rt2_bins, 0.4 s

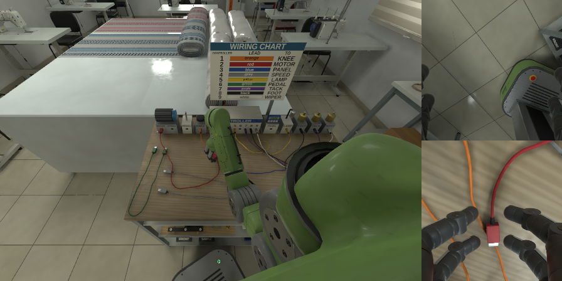R 486 -298 49, 1 -3 -100, 9 100 -3, 26, tips 19 -21 147, 18 21 147, -18 21 147, -18 -21 147. L 299 499 26, 0 0 -100, 38 -93 0, 126, tips 18 74 147, 18 -74 147, -18 -74 147, -18 74 147. Base. Head -30 50. Camera 99 -38 715, 56 -32 -76, -50 -87 0

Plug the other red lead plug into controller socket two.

0 128 129 107 115 135 125 201 128 128 128 128 128 128 128 128 128 128 128 128 128 128 128 128 128 128 0 128 128 128 128 128 128 128 128 128 128 128 128 128 128 128 128 128
